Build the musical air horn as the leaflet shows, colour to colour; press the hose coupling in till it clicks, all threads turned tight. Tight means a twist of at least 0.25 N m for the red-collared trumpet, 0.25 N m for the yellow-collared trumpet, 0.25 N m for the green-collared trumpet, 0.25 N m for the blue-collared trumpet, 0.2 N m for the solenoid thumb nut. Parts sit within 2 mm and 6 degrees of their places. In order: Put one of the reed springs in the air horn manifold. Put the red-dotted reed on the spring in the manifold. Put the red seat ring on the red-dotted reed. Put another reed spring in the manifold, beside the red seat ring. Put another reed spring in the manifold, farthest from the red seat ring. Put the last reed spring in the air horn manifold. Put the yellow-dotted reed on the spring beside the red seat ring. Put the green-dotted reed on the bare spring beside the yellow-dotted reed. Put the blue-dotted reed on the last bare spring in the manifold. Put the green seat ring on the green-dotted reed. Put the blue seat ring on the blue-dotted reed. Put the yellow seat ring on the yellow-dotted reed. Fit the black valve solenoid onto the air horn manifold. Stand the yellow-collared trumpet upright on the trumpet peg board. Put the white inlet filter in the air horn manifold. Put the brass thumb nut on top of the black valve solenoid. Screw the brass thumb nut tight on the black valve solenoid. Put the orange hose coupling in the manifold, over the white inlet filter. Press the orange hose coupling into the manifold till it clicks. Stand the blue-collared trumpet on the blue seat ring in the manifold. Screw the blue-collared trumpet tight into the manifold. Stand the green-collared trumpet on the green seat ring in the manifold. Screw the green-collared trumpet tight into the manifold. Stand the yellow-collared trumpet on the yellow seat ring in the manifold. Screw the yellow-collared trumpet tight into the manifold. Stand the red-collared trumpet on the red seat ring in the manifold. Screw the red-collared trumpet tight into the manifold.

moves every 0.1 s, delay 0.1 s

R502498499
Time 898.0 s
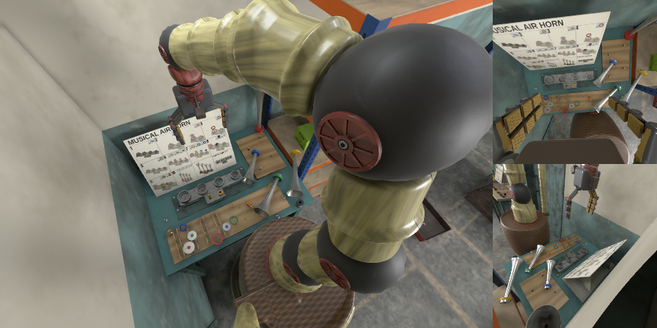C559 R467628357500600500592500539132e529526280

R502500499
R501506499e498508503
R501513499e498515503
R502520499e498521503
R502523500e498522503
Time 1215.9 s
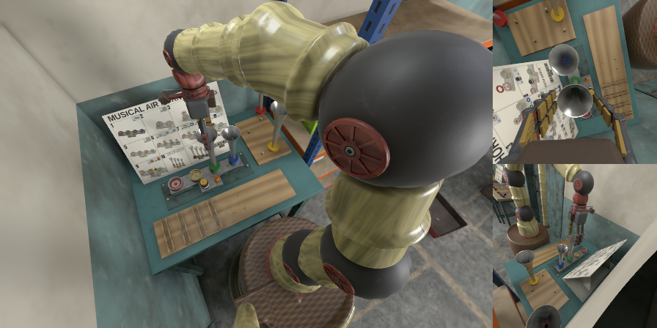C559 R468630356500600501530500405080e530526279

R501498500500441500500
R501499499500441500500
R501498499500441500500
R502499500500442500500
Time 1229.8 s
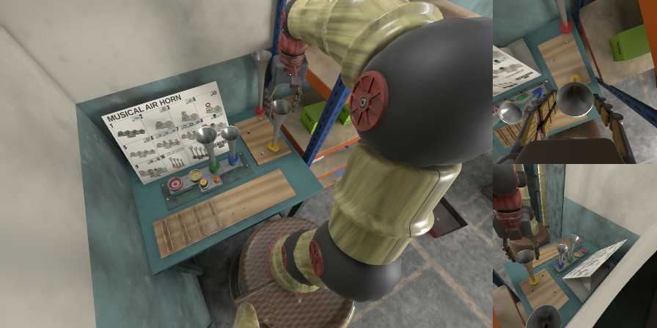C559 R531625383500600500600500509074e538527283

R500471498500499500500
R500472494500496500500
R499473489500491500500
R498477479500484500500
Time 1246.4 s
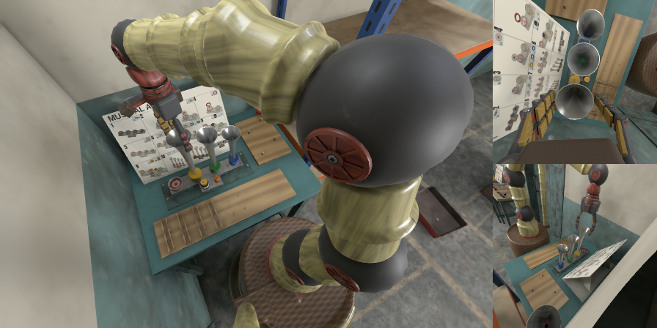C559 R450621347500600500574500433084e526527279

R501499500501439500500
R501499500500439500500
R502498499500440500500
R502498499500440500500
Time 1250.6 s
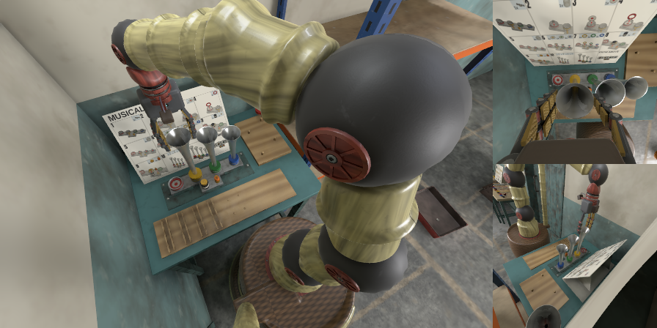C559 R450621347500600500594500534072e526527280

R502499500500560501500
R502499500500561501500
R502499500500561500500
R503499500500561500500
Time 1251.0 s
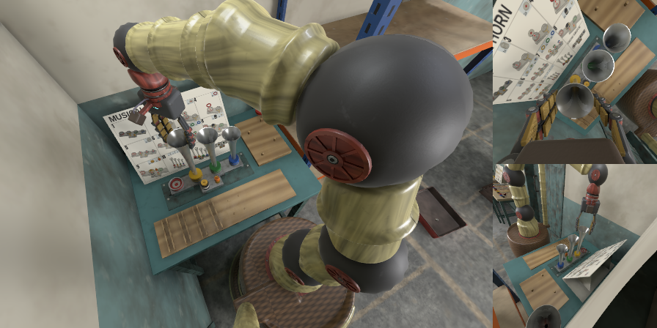C559 R450622347500600500586500450072e526527279

R503498500500560500500
R503498500500560500500
R503498500500561500500
R503498499500561500500
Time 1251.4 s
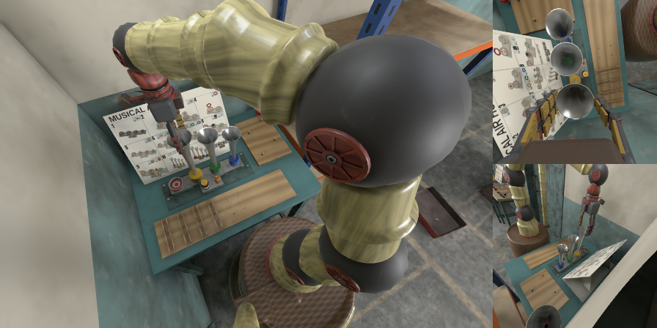C559 R450622347500600500527500404072e526527279

R503498499500556500500
R503498499500536500500
R502498499500514500500
hold
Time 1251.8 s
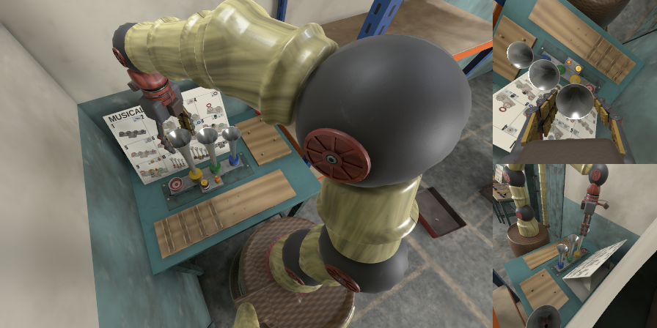C559 R450623347500600500453500412072e526527279

hold
R502498499500499500511
hold
hold
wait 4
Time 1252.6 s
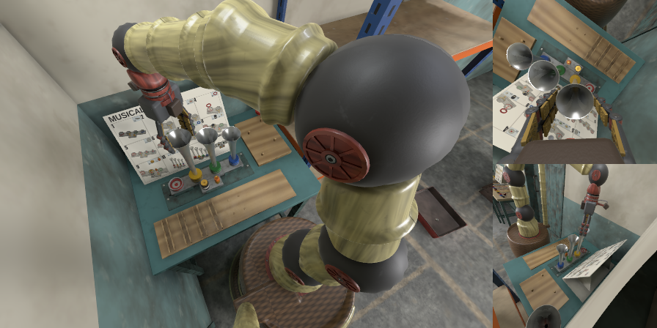C559 R450623347501600500453500412073e525527279

hold
hold
hold
R502499499500496500500
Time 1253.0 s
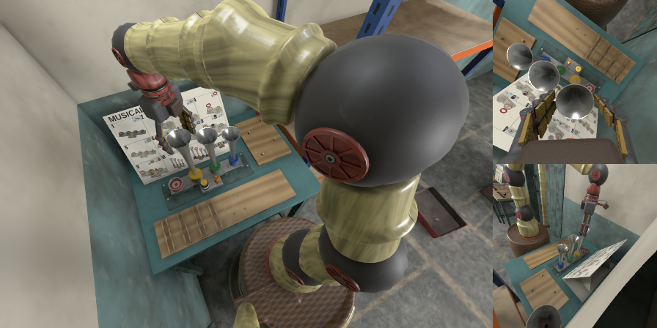C559 R450623347501600500453500412083e525527279

R502498499500476500500
R502498500500454500500
R501498500500442501500
R501499499500439500500
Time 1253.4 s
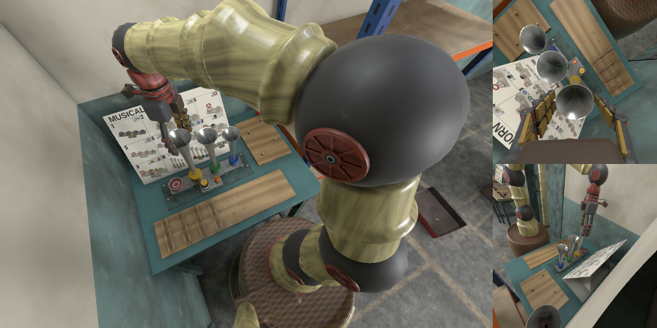C559 R450622347500600500495500400083e525527279

R502498499500439500500
R502498499500439500500
R502498500500439500500
R501499500500439500500
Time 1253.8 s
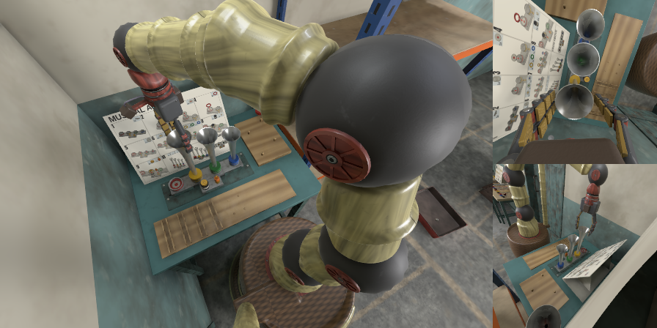C559 R450623347500600500567500425083e525527279

R501498500500440500500
R501498499500440500500
R502498499501440500500
R502499499501439500500
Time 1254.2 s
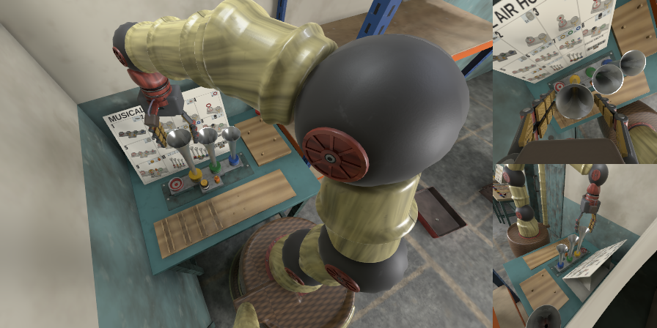C559 R450622347500600500599500515083e525527279

R502499499500439500500
R501498500500439500500
R501498500500440500500
R501498500500440500500
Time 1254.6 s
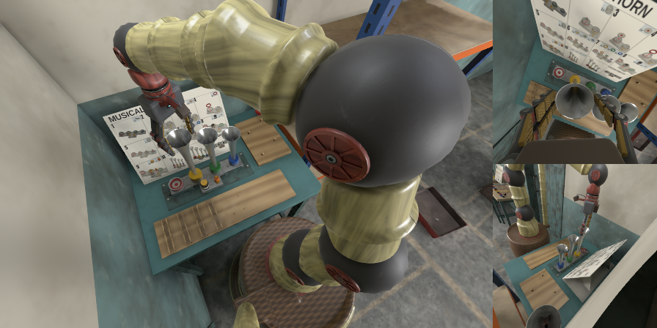C559 R450623347500600500551500586083e525527279

R502499499500440500500
R502498499501439500500
R502498499501439500500
R501498499500440500500
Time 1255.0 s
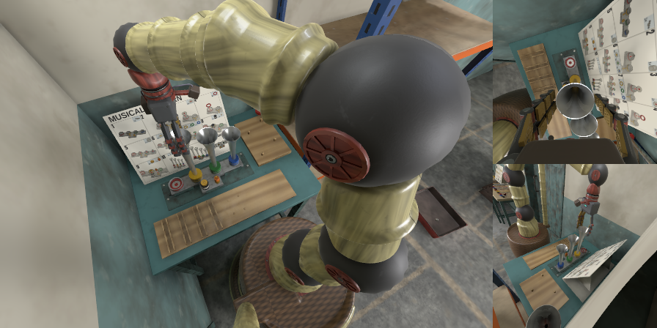C559 R450623347500600500466500594083e525527279

R501499500500440500500
R501499500500443500500
R501498499500464500500
R501498499500486500500
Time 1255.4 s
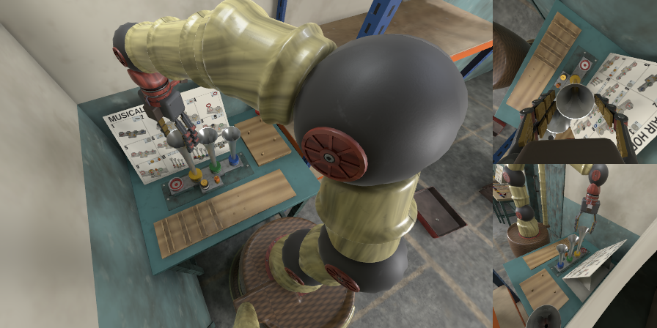C559 R450623347501600500408501539083e525527280

hold
hold
R502499499500501501485
hold
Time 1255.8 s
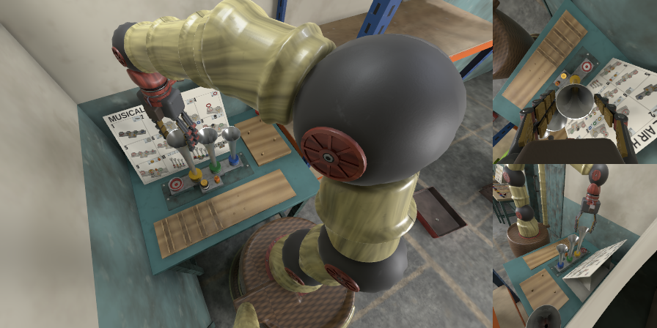C559 R450623347501600500406501534083e525527280

hold
hold
R501498500
hold
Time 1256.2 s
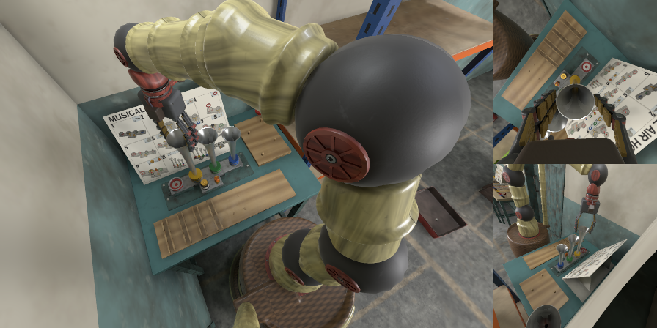C559 R450623347500600500406500535076e525527279

hold
hold
R502498499500503500500
R502498499500522500500
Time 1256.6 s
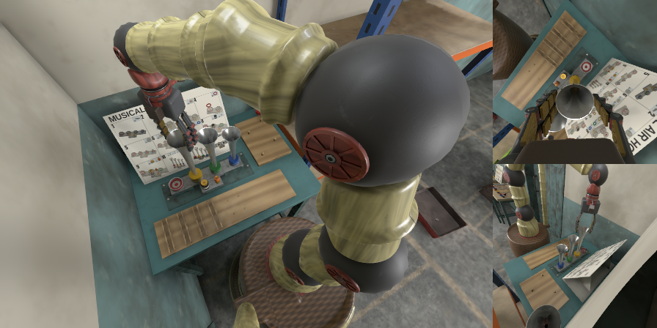C559 R450623347500600500406500535074e525527279

R502498499500542500500
R502498499500553500500
R502498499500555500500
R502498499500555500500
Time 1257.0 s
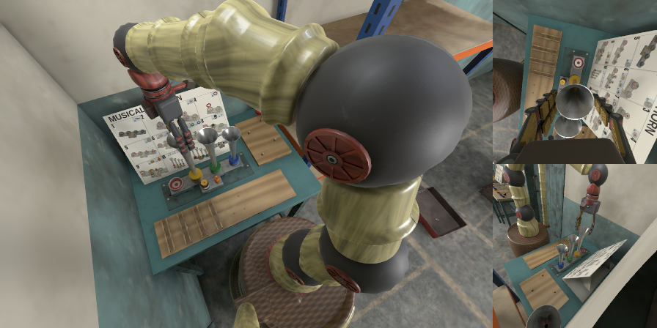C559 R450623347500600500442500582074e526527279

R502498499499554500500
R502498499499554500500
R503498499499555500500
R502498499499555500500
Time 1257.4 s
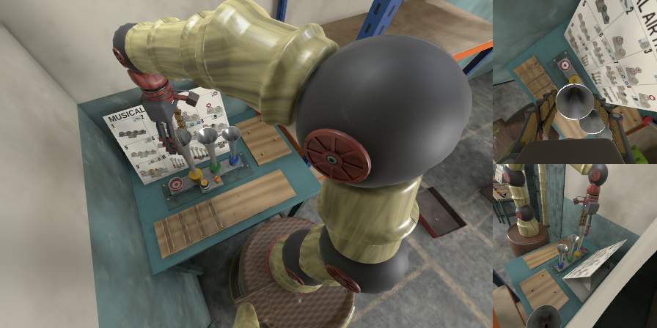C559 R450623347500600500517500598074e526527279

R502498499499555501500
R502498499499555501500
R502498499499555501500
R502498499499555501500
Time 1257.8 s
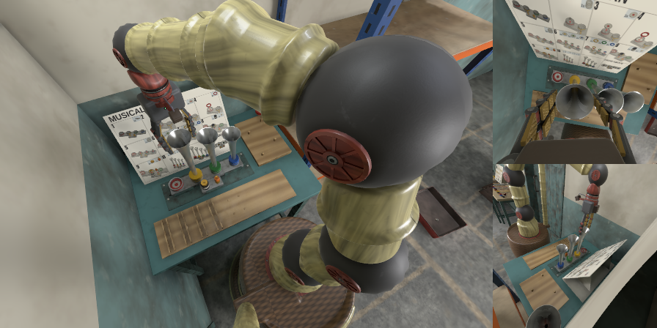C559 R450623347500600501583499557074e526527279

R502498499499555501500
R502498499499555501500
R502498499500554501500
R502498499500554501500
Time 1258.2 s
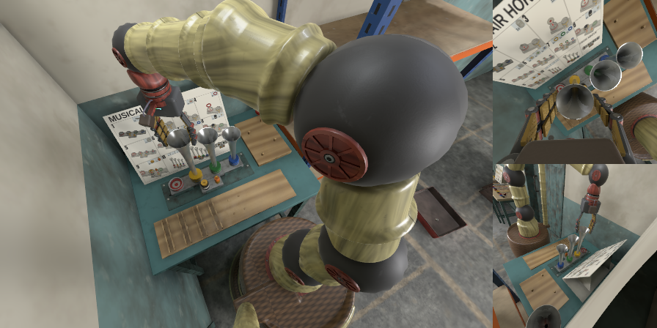C559 R450623347501600500598499481074e525527279

R502498499500555501500
R502498499500555501500
R502498499500552501500
R502498499501540501500
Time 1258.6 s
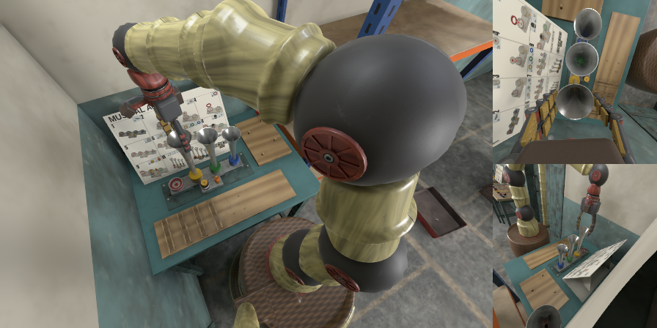C559 R450623347501600500556499417074e525527279

R502498499501526501500
R502498499501515501500
R501498499500510500500
hold
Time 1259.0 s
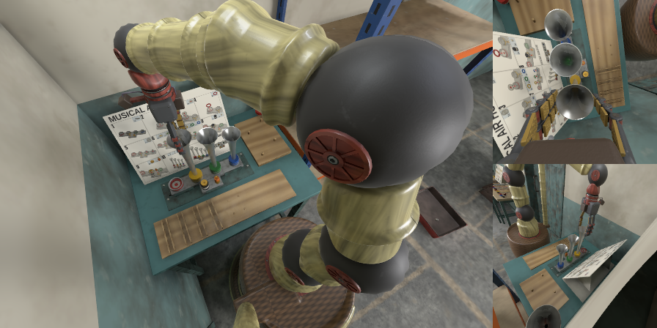C559 R450623347500600500525500403072e526527279

hold
hold
R501498499500509500500
R501498499500515500500
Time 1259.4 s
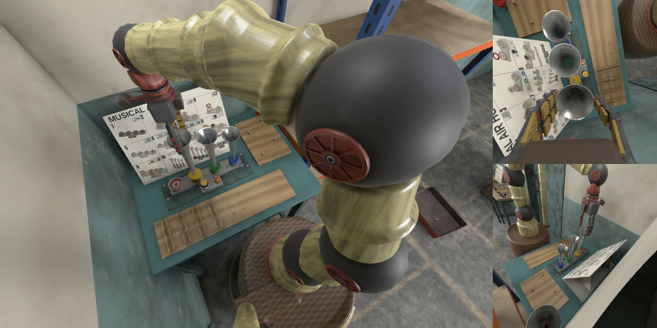C559 R450623347500600500522500402072e525527279

R501498499500513501500
hold
hold
R502498499500502500526
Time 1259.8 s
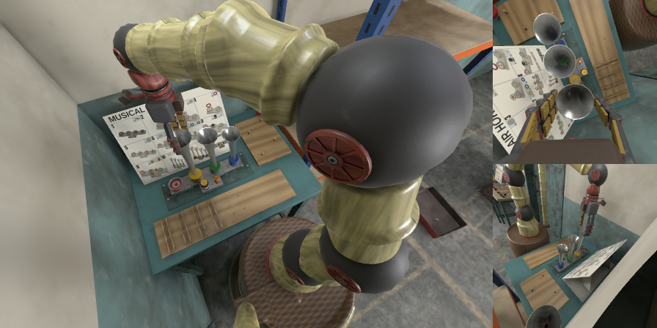C559 R450623347500600500510500400072e526527279

hold
hold
hold
hold
hold
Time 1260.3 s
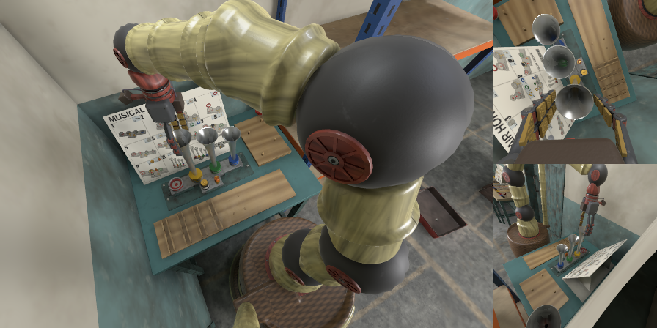C559 R450623347500600500508500400085e526527279

hold
hold
hold
hold
R502488499500500500460
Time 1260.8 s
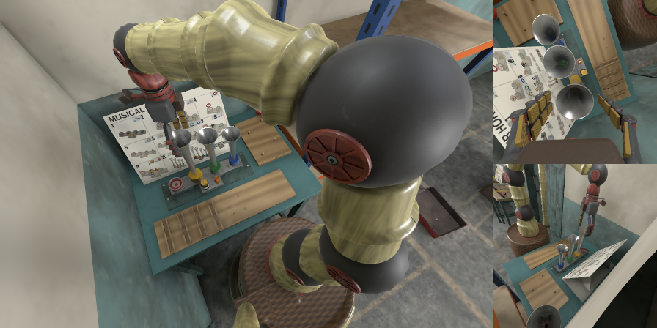C559 R450623347500600500508500400099e526527279

R503478501500499500460
R510471511503495499460
R519474522506490498500
R527489533509486496500
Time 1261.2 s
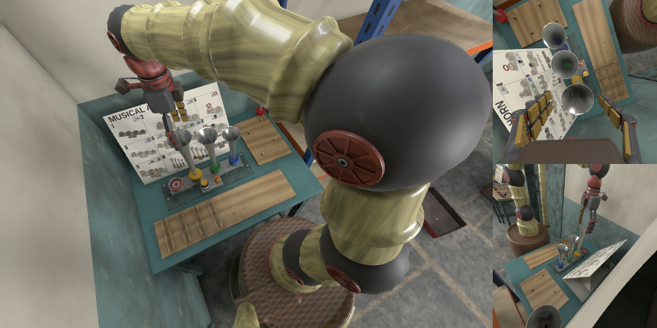C559 R452614350501600503513503401097e527527278

R532507538510484495460
R533519540511483494460
R533520541511482493464
R533521540511482492500
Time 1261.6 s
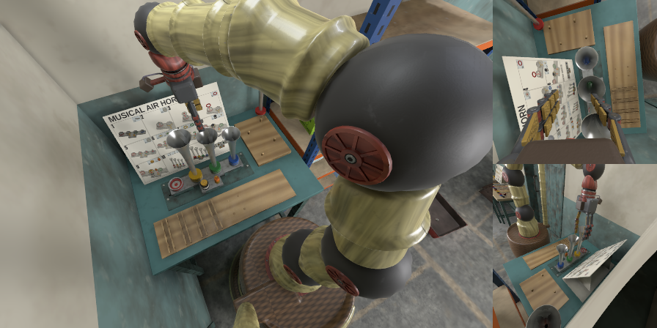C559 R464618366505598517536514408065e529527278

R533521540511482492500
R533521539511483491500
R534520540511483490500
R533520540510483490500
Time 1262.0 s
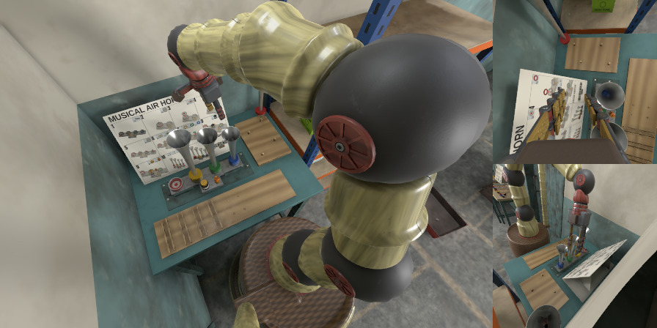C559 R477627383510594532560521422043e529528280

R533521540510484489500
R533521540510484488500
R533521539510484488500
R533520539510484488500
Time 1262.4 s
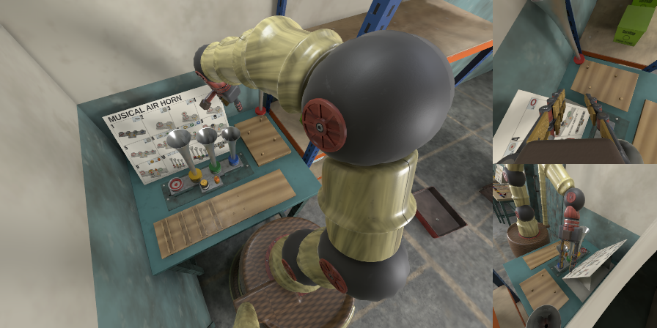C559 R490636400515587547579518441043e528530285

R533521539510485487500
R533521540509485486500
R532521539509486486500
R531523537508487486500
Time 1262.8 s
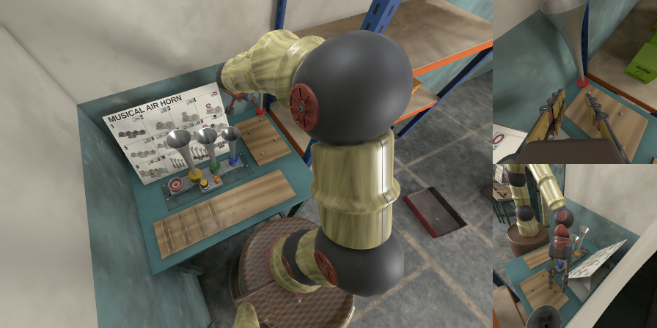C559 R504644417518578560592508462043e527534293

R528527532507488487500
R521530524506491490500
R514532515505495493500
R506529506503497496500
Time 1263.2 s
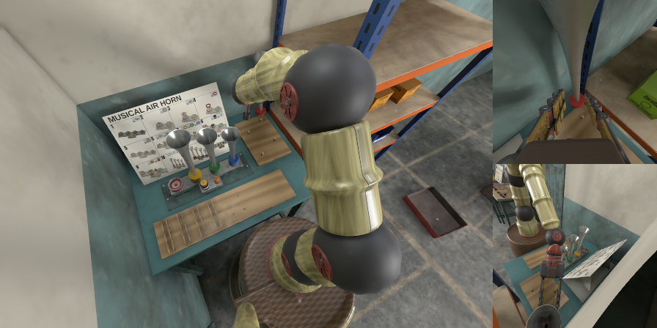C559 R513656429521569569597495476043e526542303

R502523501
R500512498
R500504498
hold
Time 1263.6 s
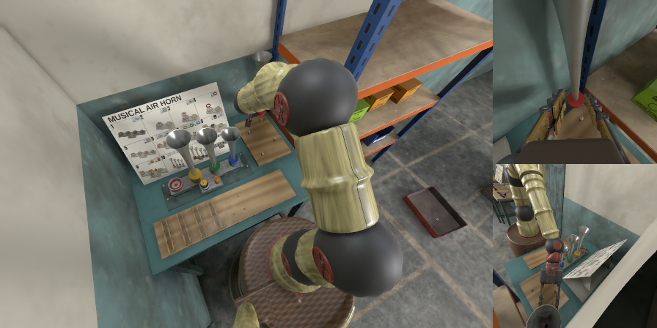C559 R514664430521567571597493477043e525549307

hold
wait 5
R503500506500500501500
R505502512
R507503515
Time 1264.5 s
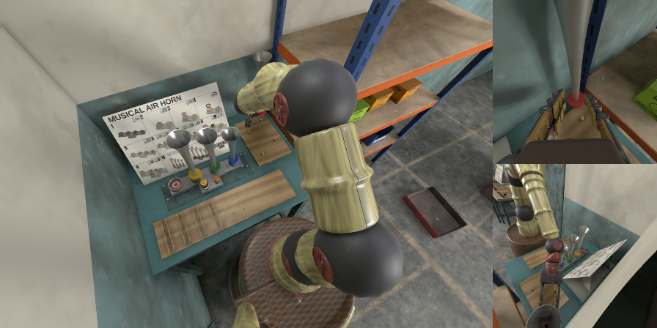C559 R514665431521567571597494478043e525549308

R506503515499500501500
R505502514
R505502513
R505502510
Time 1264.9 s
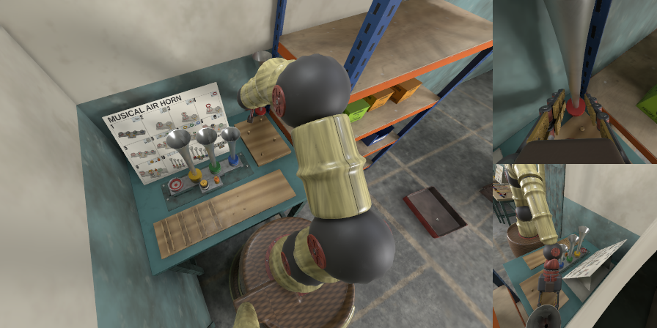C559 R516667438520569570597495477043e525551313

R504501507501500500500
R502500504
hold
R500498499
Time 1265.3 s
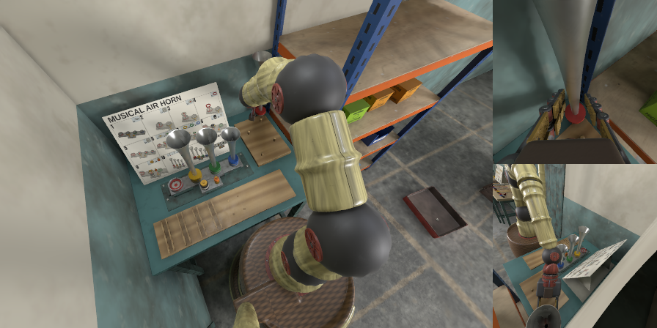C559 R518668441520568570597495477043e525553316

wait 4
R500499499
hold
R500498499
hold
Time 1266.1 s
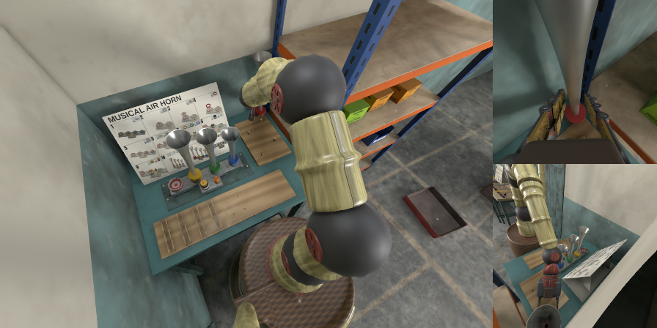C559 R518668441520568570597495477043e525553316

hold
R500499499500500500468
hold
R501498499
hold
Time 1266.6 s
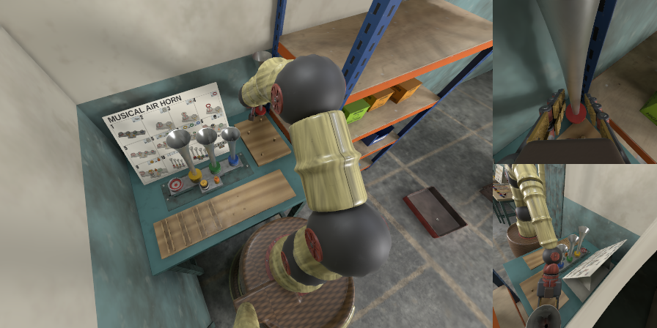C559 R517668441520568570597495477043e525553316

hold
hold
R500499499
hold
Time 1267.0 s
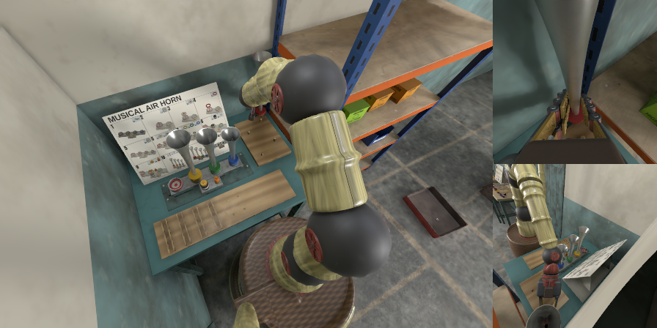C559 R518667441520568570597495477021e525553316

hold
hold
R501495497
R501487493
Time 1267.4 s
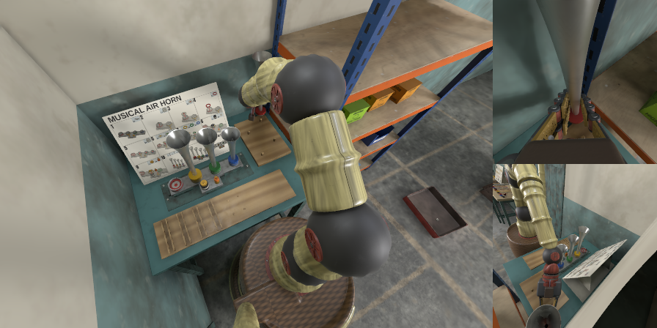C559 R517668441520568570597494477021e525553316

R501478490
R501473487
R502473484
R503474482
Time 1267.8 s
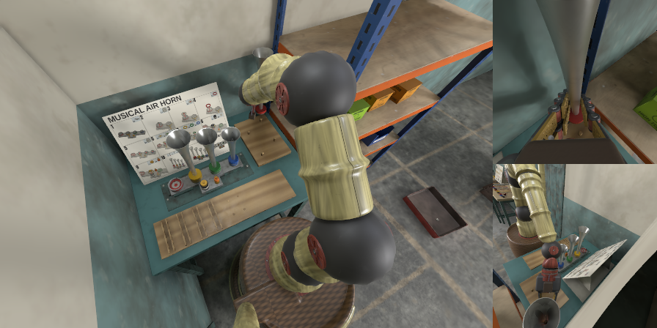C559 R518661438520568571597495478021e527548310

R504477477
R506482470
R508487461
R510491452499499500500
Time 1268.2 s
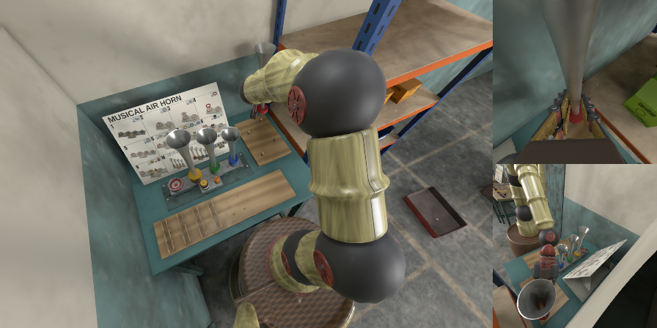C559 R519652428520568571597495478021e529542299

R511493446
R512494445499499500500
R512495445499499500500
R511496445498499500500
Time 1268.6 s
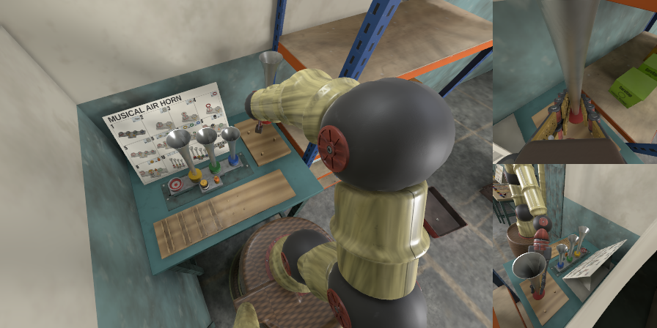C559 R523649408518568571598495479021e535538280

R508496444498499500500
R504496444499499500500
R498495444499498500500
R492496445499498500500
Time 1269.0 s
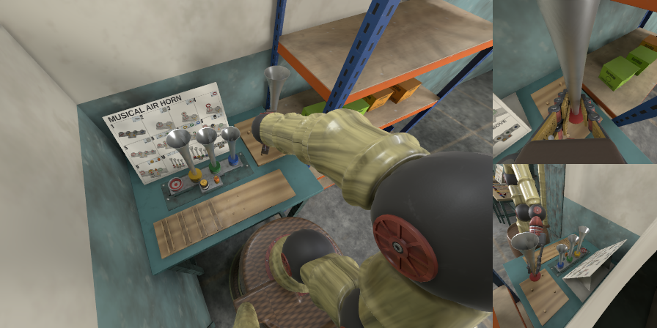C559 R526648385517568571598495482021e542537258

R484497447498497500500
R476498450498497501500
R469499455499496501500
R463500459499496501500
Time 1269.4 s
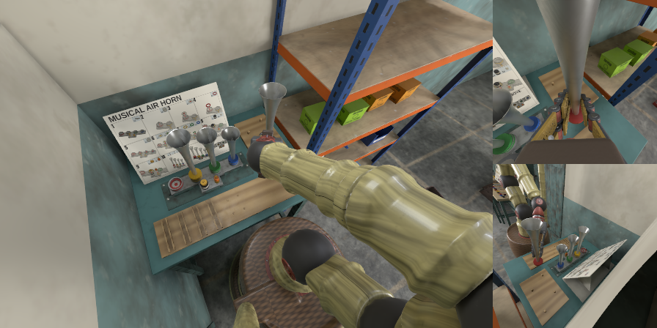C558 R520647363514569571599495486021e554538243

R458501464499496501500
R453501468499495501500
R451501471500495501500
R449500473500495502500
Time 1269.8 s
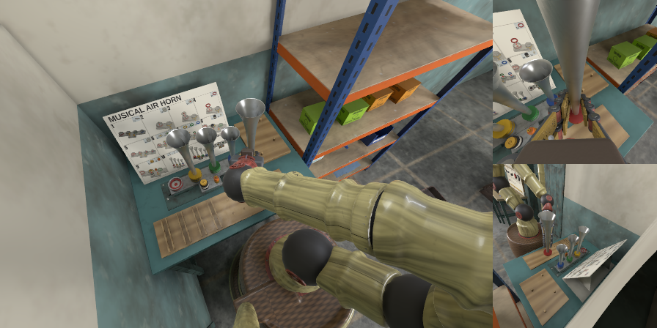C558 R503647348510568572599495491021e565540248

R449501474500495502500
R449501474500495501500
R450501473500495501500
R449501473501495502500
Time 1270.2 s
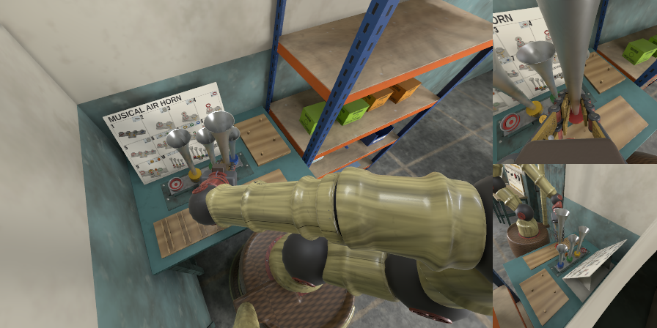C559 R485648338505568573600497497021e558538261

R449501475501495502500
R448501479501495501500
R447501486501494501500
R445502495502493502500
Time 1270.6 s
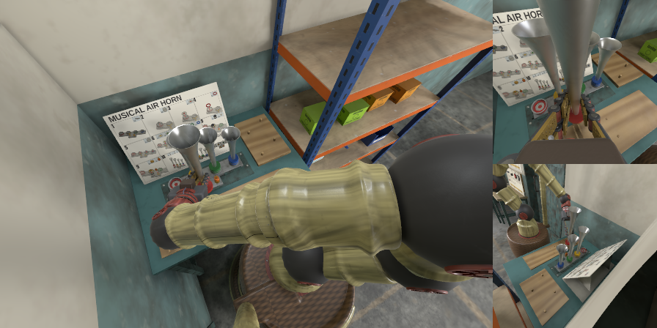C559 R464648328499566575600498503021e543538266

R448503507502492502500
R453504520503492502500
R464505526503492502500
R475504522503494502500
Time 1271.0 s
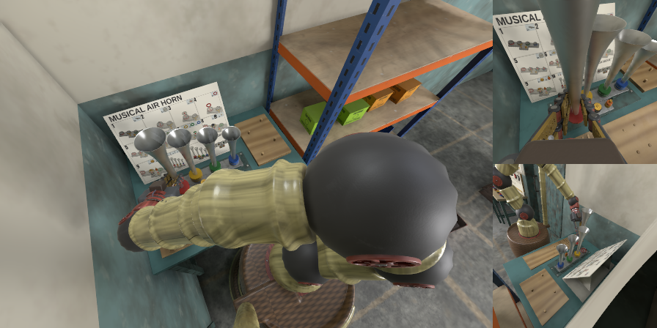C558 R440650329491564576599498513021e526540268

R485503514502496502500
R490505509502497501500
R494507506
R497509503
